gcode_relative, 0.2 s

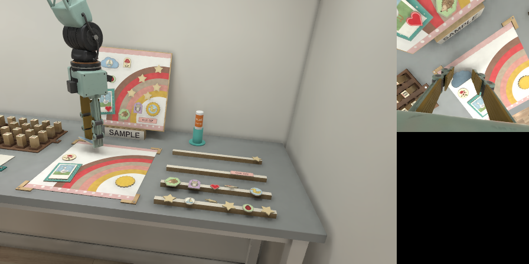R 639 -293 50, 0 -2 -100, -68 -73 1, 59. Camera -198 -687 464, 92 3 -39, 6 -99 8

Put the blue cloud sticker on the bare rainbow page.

G91 G1 X-0.8 Y2.0 Z-7.7 A0.1 B-0.4 C-0.3 S53.9
